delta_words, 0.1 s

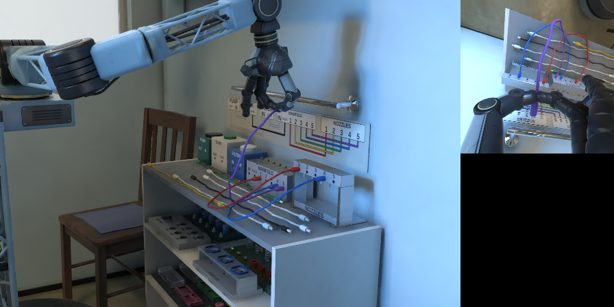R 127 183 1407, 20 96 19, -67 -1 74, 0, tips 0 -11 158, 30 94 177, 0 6 160, -30 95 177. Camera 491, 0 21 98, 100 0 0

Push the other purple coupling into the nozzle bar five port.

R right 24 down 40 near 27 tipnear 2 cw 3 tipleft 2t500518487i500500500m500472478r500500500
